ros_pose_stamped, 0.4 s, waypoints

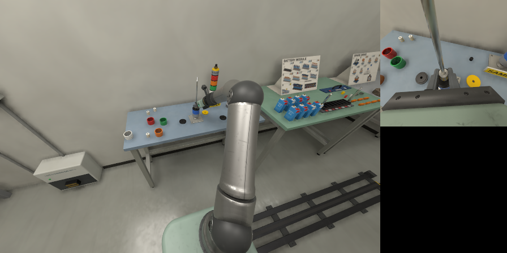R 746 -125 869, 70 32 -64, 42 -91 0, 21. Base. Camera 12 128 1395, 70 -20 -69, -27 -96 0
pose: {position: {x: 0.7460, y: -0.1246, z: 0.8695}, orientation: {x: -0.885, y: -0.193, z: -0.414, w: 0.093}}
gripper: {position: 0.0207}
base: {forward: 0.0000, left: 0.0000, turn_left: 0.000}

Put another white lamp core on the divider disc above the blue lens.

pose: {position: {x: 0.7461, y: -0.1245, z: 0.8662}, orientation: {x: -0.885, y: -0.193, z: -0.414, w: 0.093}}
gripper: {position: 0.0428}
